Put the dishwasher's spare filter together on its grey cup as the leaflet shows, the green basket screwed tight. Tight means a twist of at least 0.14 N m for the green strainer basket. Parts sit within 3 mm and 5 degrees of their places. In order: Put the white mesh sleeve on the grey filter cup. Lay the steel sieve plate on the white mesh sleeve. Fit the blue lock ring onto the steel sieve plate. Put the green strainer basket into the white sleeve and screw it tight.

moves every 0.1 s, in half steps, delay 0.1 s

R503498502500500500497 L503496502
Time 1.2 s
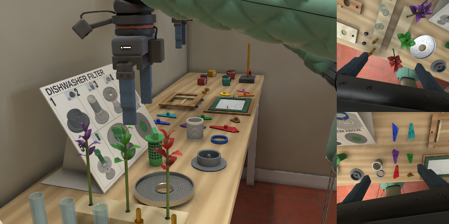C517 R510538551500600500516500599110e594503643 L485548387500600500516500599110e583518311

R505510496
R509528484500500500494
R512552469
R516574457500500500493e469516488
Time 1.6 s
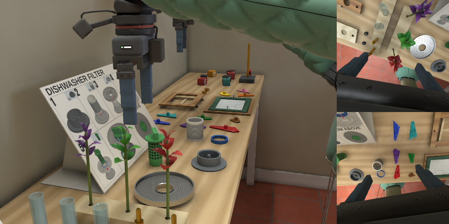C517 R511544547500600500516500599102e592505643 L485547387500600500516500599110e583518311

R520592448e465520487
R522598442499500502494e457526484
R523604440e453528479
R523604440500500500494e449528476
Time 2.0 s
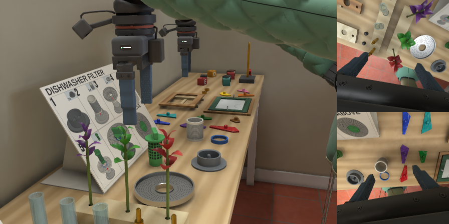C517 R515567534500600501516500599089e585509640 L485548387500600500516500599110e583518311

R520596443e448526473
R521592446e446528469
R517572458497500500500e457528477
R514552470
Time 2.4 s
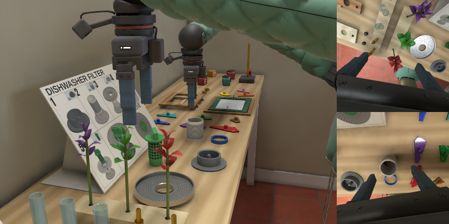C517 R519585524500600501516499599083e577512635 L485548387500600500516500599110e583518311

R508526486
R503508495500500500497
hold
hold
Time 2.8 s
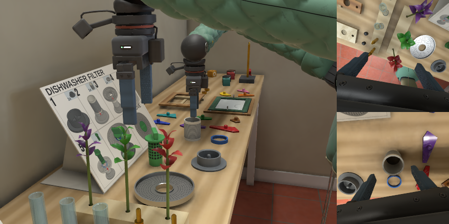C517 R519591520500600500516500599080e573515633 L485547387500600500516500599110e583518311

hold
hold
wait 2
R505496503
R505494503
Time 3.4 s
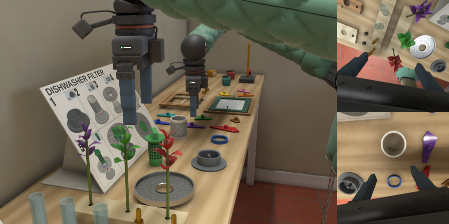C517 R519591520500600500516500599080e573515633 L485548387500600500516500599110e583518311

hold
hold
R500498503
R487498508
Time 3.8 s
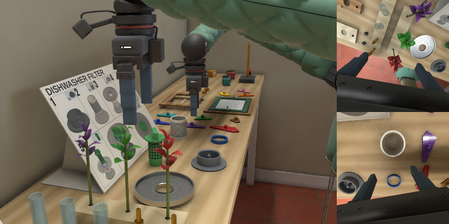C517 R520590521500600500516500599080e574515633 L485548387500600500516500599110e583518311

R470498515
R449498523499500502500e487512494
R442504527e486514492
R456518520
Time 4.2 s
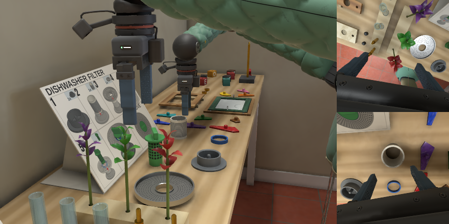C517 R511590524500600500516500599080e573516633 L485548387500600500516500599110e583518311

R476534513
R491542506
R500544503
R503540502
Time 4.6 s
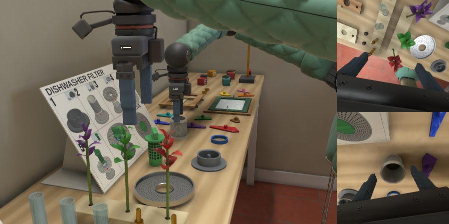C517 R506599526500600500516500599080e571521633 L485548387500600500516500599110e583518311

R502532501500500500472e486514492
R503518500e487508491
hold
R503498502
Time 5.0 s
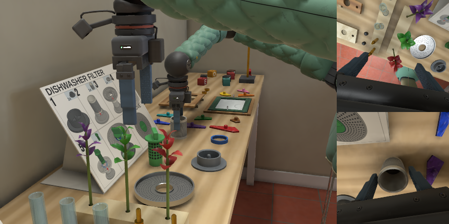C517 R506605526500600500516500599061e569523633 L485547387500600500516500599110e583518311

hold
hold
R502498501500500500493
R502498501500500500504
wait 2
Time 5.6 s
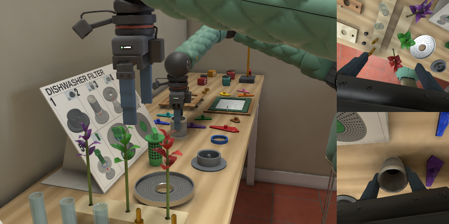C517 R506605526500600500516500599057e569523633 L485548387500600500516500599110e583518311

R502480501
R505462496
R515458469
R525462437e470476456
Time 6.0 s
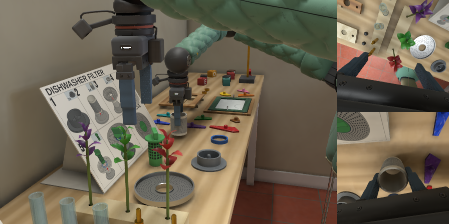C517 R506600525500600500516500599057e570522633 L485548387500600500516500599110e583518311

R534472411e458472438
R539480400e452478429
R540486398e450484425
R539486400e453484425
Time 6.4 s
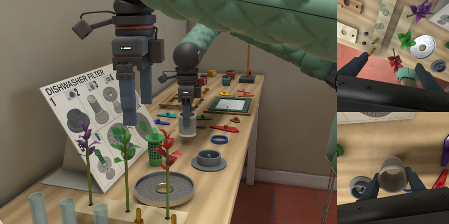C517 R514595505500600500516500599057e563515621 L485548387500600500516500599110e583519311

R540486398e453482418
R538486402
R536486408
R532488420
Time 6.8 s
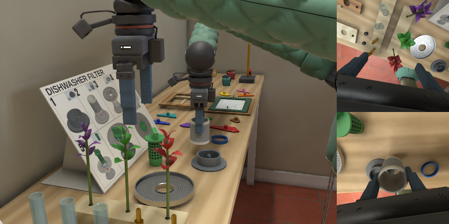C517 R523592481500600500516500599057e552509600 L485548387500600500516500599110e583518311

R523490443
R515492464e483496461
R510494483
hold
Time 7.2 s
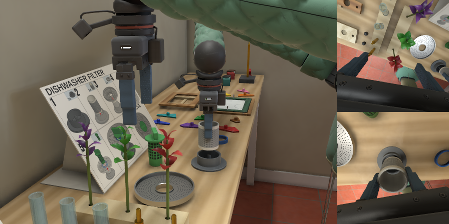C517 R526591471500600500516500599057e549507592 L485547387500600500516500599110e583518311

hold
hold
R502516501
R502532501
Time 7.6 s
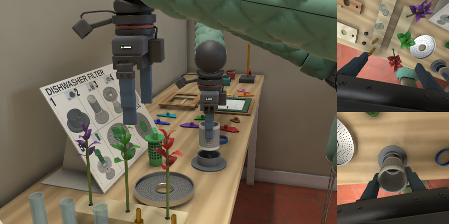C517 R526592471500600500516500599057e549507592 L485547387500600500516500599110e583518311

R499536502
R500534503
R503532502
R503528500500500503500e488516486
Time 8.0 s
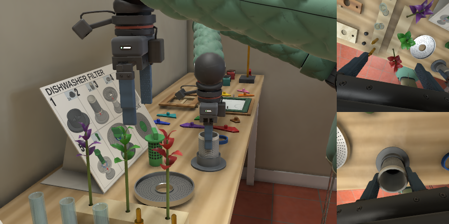C517 R526601471500600500516500599057e546512591 L485548387500600500516500599110e583518311

R503516500e491508489
Re493508493
hold
hold
R502498501500500500515
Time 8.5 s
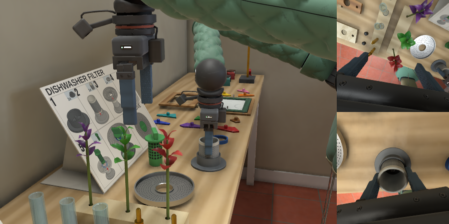C517 R526603471499600500516500599057e546512591 L485548387500600500516500599110e583518311

hold
hold
R503498502
R503494502
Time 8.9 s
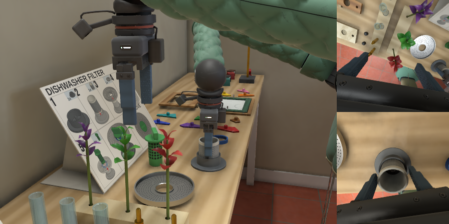C517 R526604471499600500516500599072e546513591 L485548387500600500516500599110e583518311

R502480501
R500462500
R491444491500502500500
R479438478500506500500e498480474
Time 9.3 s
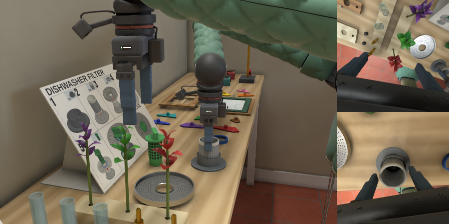C517 R526598471499600500516500599072e547511591 L485548387500600500516500599110e583518311

R455460453500512500500e483490444
R434492434500518500500e468510421
R425518425500520500500e460524411
R429530428499520502500
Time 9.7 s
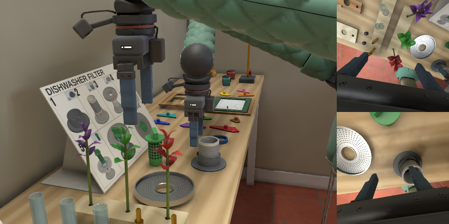C517 R514592459500600500526500597072e544508581 L485548387500600500516500599110e583518311

R439536437499518502500
R450538450499516502500
R464530465499512502500
R479520478499508502500
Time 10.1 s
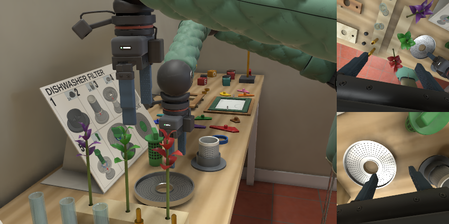C517 R501601446500600500539500592072e538514565 L485548387500600500516500599110e583518311

R490508490
hold
hold
hold
R502518501
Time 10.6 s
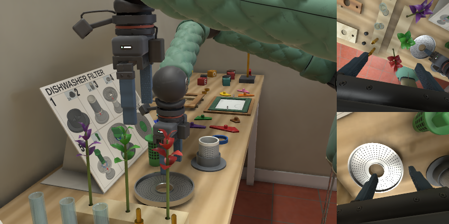C517 R499603443500600500541500591072e536516561 L485547387500600500516500599110e583518311

R502540501e488528486
R502546501e488530486
R502538501500500500478e488530486
R502522501e491522489
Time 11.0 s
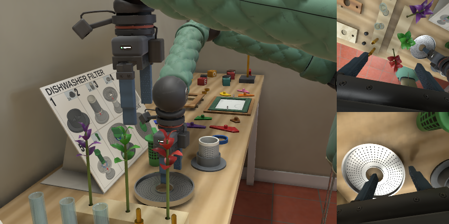C517 R498611443500600500541500591072e535520560 L485548387500600500516500599110e583518311

R503506502e494514491
hold
hold
R503502502501500498493
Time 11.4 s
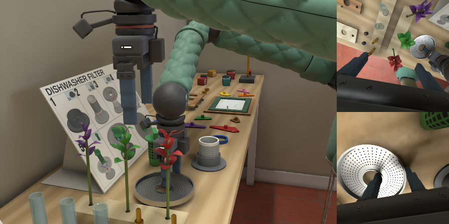C517 R498613443499600500541501591056e535520560 L485547387500600500516500599110e583518311

R503502502501500498504
hold
hold
R505480503
R510456507
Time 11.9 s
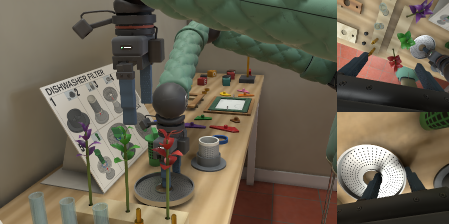C517 R499613443500600500541500591056e535521560 L485548387500600500516500599110e583518311

R533430516
R560416530
R572418536e527454541
R572426536e527456538
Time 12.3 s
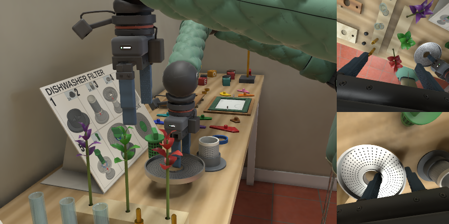C517 R507598448500600500541500591056e538513565 L485547387500600500516500599110e583518311

R558444529
R536464518
R517482510
hold
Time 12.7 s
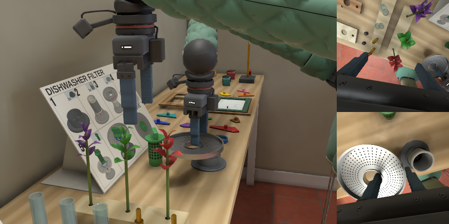C517 R518588453500600500541500591056e544504574 L485548387500600500516500599110e583518311

R504496501
hold
R503496502499500502500
hold
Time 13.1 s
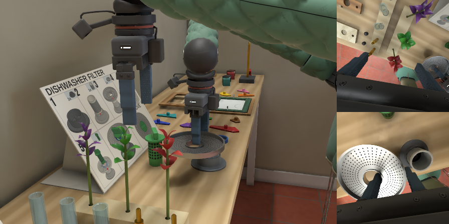C517 R518588453500600500541500591056e544504574 L485548387500600500516500599110e583518311

R506498512
R514498529
R523498551
R534498570e520502558
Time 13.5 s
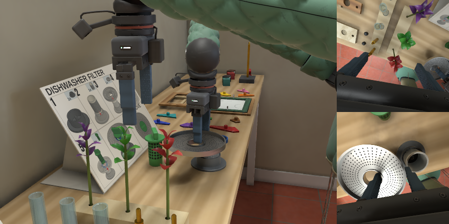C517 R521588459500600500541500591056e546504580 L485548387500600500516500599110e583518311

R537498580e526500567
R538498581e526504570
R534500570e523508561
R529504560e519510550
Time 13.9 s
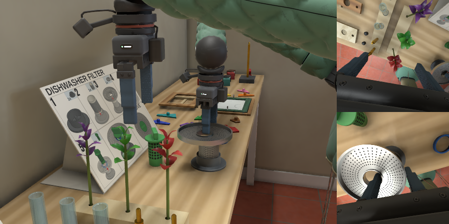C517 R528589476499600500541501591056e554503596 L485547387500600500516500599110e583518311

R520508541
R511512520
R504516508
R503516502
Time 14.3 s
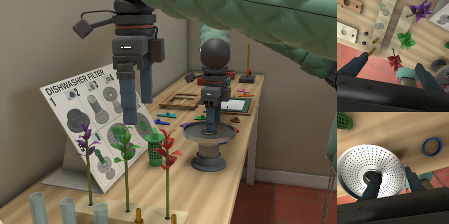C517 R531592482500600500541500591056e555504601 L485548387500600500516500599110e583518311

R502516501
R502514501 L503496502
R503510502
hold
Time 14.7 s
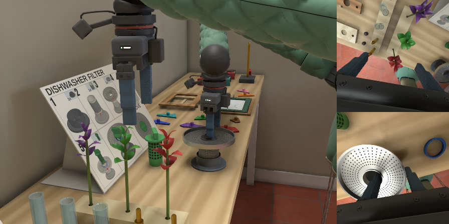C517 R531596482500600500541500591056e554506601 L485548387500600500516500599110e583518311

hold
hold
R503498500500500500512
hold
R502498501
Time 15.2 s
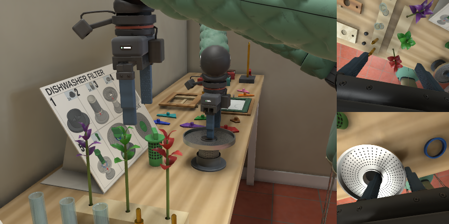C517 R531596482500600500541500591056e554506601 L485548387500600500516500599110e583518311

hold
R502486501
R503466502e506490499
R509458526500500500505e519488521
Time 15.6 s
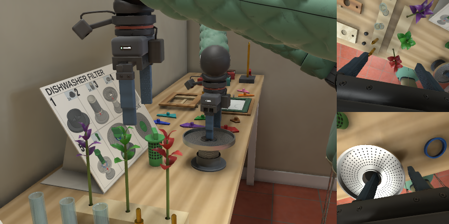C517 R531595482500600500541500591068e554506601 L485548387500600500516500599110e583518311

R520464565e537498558
R530488597500500500504e549512586
R534512612e554526597
R530540600500500500503e542540583
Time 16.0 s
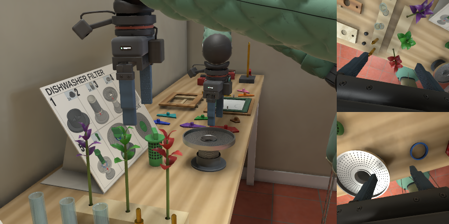C517 R534589494500600500541500591077e563504614 L485548387500600500516500599110e583518311

R525564582e527548566
R518568554e511544540
R510552531e499534519
R507532517e496524509
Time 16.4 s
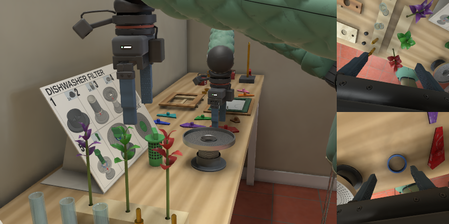C517 R539601512500600500540500591080e571512629 L485548387500600500516500599110e583518311

hold
hold
hold
R502498501
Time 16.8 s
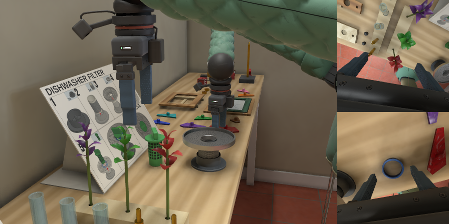C517 R540605514500600500541500591080e572515631 L485548387500600500516500599110e583519311

R502508501
R503524500
R503534500
R503536500
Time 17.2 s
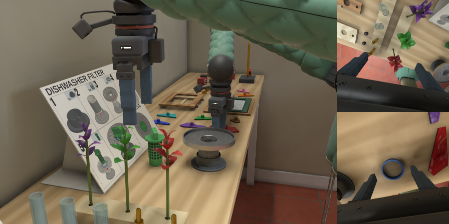C517 R540608514500600500541500591080e571516631 L485548387500600500516500599110e583519311

R502526501500500500473
R503512502e491508496
Re495502497
hold
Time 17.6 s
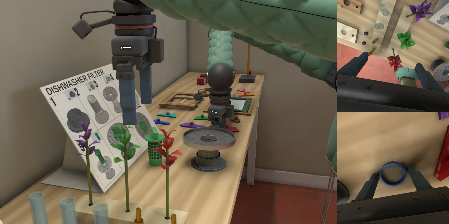C517 R540614514500600500541500591061e568519630 L485548387500600500516500599110e583518311

R502498501
hold
R502498501500500500493
R502498501500500500504
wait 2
R503476500
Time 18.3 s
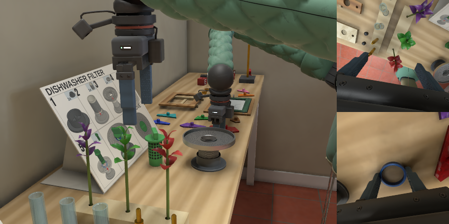C517 R540614514500600500541500591058e568519630 L485548387500600500516500599110e583519311

R501452496
R495430477e497468480
R485414455e486454458
R479406436e476452444
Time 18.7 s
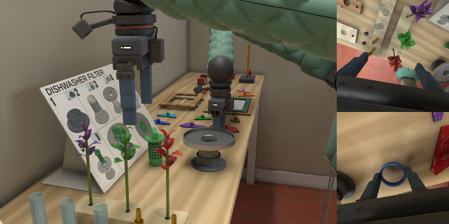C517 R539605511500600500541500591058e569514628 L485547387500600500516500599110e583519311

R475410424e468458431
R472436412e455470419
R468462399e442482405
R467492401e438496400
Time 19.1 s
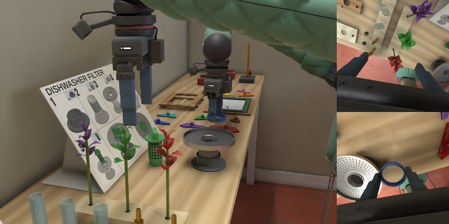C517 R533587494500600501541499591058e563504613 L485548387500600500516500599110e583518311

R470508408e443506408
R478508428e454510426
R486506454e470512452
R494502481e483512478
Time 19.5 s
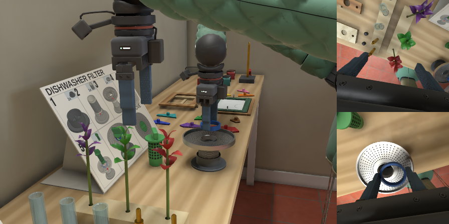C517 R527587474500600501541499591058e553502594 L485548387500600500516500599110e583518311

Re490510490
R503496502499500502500
hold
R503500500
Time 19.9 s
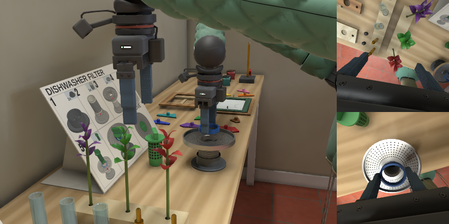C517 R526588471500600500541500591058e551503592 L485547387500600500516500599110e583518311

R501510498
R500518497
R501518498
R503514500
